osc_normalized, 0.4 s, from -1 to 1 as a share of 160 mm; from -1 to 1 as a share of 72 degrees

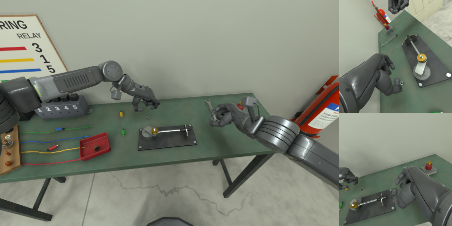R 455 -136 1001, 26 72 -64, 94 -34 0, 5, tips 17 33 106, 18 62 108, 7 44 74, -10 41 66, -21 39 59. L 536 115 950, -1 -1 -100, -25 97 -1, 17, tips 17 -25 107, 17 -69 108, 6 -43 74, -10 -39 65, -21 -39 59. Head 2 45. Camera 87 2 1406, 69 2 -72, 3 -100 0

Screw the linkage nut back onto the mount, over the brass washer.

[0.001, -0.002, -0.001, 0.000, 0.000, 0.000, 0.90, 0.000, 0.000, 0.000, 0.000, 0.000, 0.000, 0.000, 0.000, 0.000, 0.000, 0.000, 0.000, 0.000, 0.000, 0.000, 0.160, 0.078, -0.278, -0.001, 0.001, -0.123, 0.64, 0.000, 0.000, 0.000, 0.000, 0.000, 0.000, 0.000, 0.000, 0.000, 0.000, 0.000, 0.000, 0.000, 0.000, 0.000, 0.000, 0.000]
